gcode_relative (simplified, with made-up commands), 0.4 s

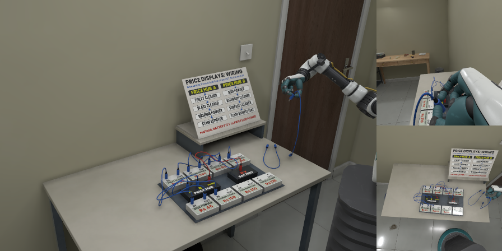R 428 -318 357, -23 73 -64, 74 56 36, 2, tips 18 34 107, 18 57 108, 7 45 63, -10 43 55, -22 42 50. Base. Camera 159 1202 899, 41 -81 -42, -89 -46 2

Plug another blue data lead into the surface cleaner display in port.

G91 G1 X0.2 Y49.6 Z-43.4 A-0.7 B4.0 C-2.9 S0.3
M100 (thumb) 0.9 5.4 -4.1
M100 (index) 1.7 -3.6 -3.6
